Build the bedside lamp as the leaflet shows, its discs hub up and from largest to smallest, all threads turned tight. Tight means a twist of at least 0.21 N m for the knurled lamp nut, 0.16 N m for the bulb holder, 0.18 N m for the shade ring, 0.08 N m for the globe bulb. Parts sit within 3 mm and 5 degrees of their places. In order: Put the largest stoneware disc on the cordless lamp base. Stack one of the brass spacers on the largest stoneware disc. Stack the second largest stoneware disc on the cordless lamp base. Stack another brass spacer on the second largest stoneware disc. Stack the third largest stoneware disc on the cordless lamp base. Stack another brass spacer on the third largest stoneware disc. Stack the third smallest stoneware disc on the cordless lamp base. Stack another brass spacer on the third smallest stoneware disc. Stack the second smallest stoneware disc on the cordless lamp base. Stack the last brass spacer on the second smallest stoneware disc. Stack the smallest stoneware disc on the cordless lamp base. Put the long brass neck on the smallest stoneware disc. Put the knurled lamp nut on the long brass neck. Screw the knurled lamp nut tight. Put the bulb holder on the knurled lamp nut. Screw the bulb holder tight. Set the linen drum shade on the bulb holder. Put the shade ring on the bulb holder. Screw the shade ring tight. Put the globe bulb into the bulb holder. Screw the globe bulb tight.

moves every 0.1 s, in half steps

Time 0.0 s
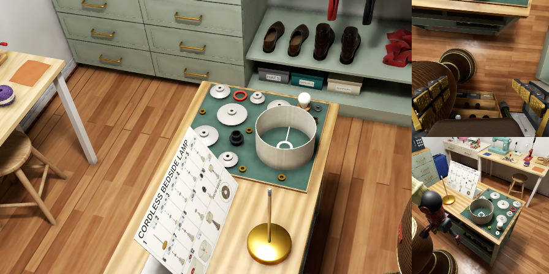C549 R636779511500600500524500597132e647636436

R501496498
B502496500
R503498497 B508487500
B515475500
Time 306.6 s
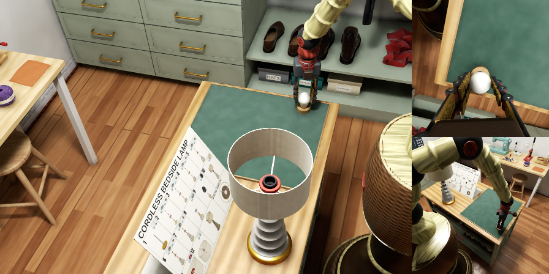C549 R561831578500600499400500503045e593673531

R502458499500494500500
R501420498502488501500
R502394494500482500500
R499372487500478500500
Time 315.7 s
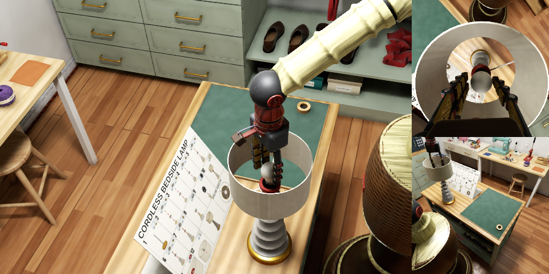C549 R511751434500600500545500411056e604637458

hold
hold
hold
hold
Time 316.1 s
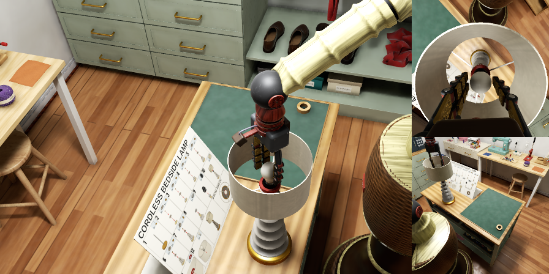C549 R511751434500600500546500411056e604637458

R501498502
hold
R503496503500496500500
R504496501498472499500
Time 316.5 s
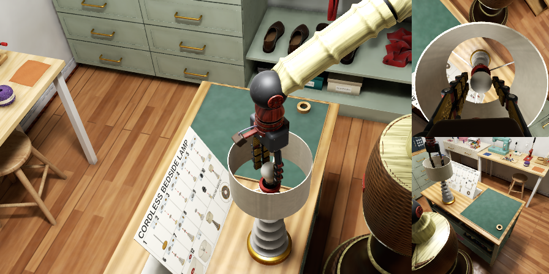C549 R511751434500600500548500412056e604637458

R504496501498444499500
R504496501499416502500
R503496503499396502500
R506496502500386500500
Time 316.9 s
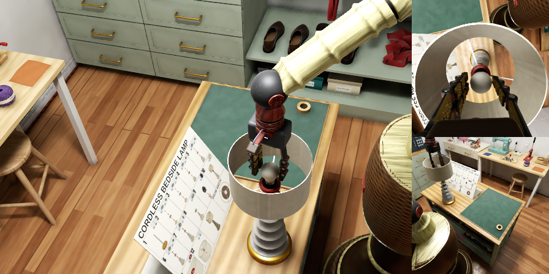C549 R511751434500600500591500458056e605637458

R504498501500384500500
R504498501499384502500
R503496503498384499500
R503496503500384500500
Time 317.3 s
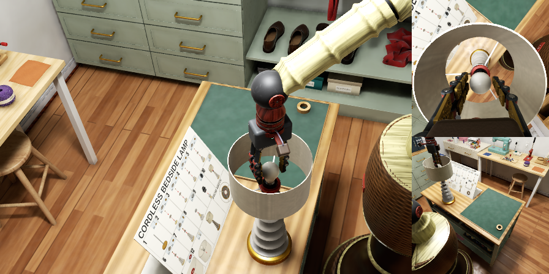C549 R512751434500600500592500538056e605637458

R501496502500386500500
R504496501500386500500
R503496503498384499500
R503496503498384501500
